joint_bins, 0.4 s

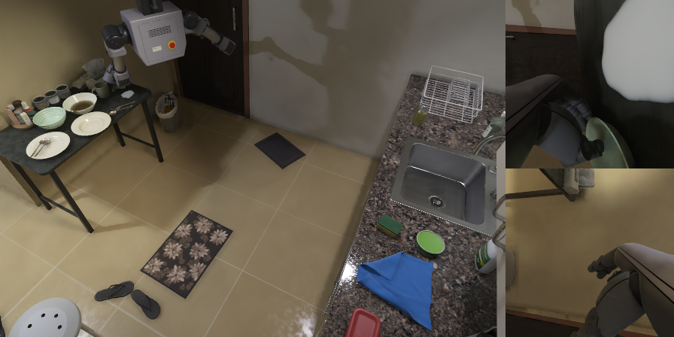R joints -5 47 115 52 -40 -63, 542 -416 294, 70 -28 -65, 43 90 8, 96, tips 15 -12 123, 26 105 124, 5 106 125, -16 106 122, -40 102 103. L joints 19 0 61 50 -52 -138, 591 166 19, 73 -1 -68, 12 99 12, 19, tips 15 -29 124, 22 -62 124, 5 -65 125, -12 -65 122, -32 -66 109. Torso joints 548. Base. Camera -1798 501 1392, 58 -37 -73, -54 -84 0

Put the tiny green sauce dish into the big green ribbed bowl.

128 128 128 128 128 128 255 128 128 128 128 128 128 128 128 128 128 128 128 128 128 128 128 128 128 128 128 128 23 128 124 128 128 132 128 128 134 128 129 134 128 129 134 128 128 128 128 128
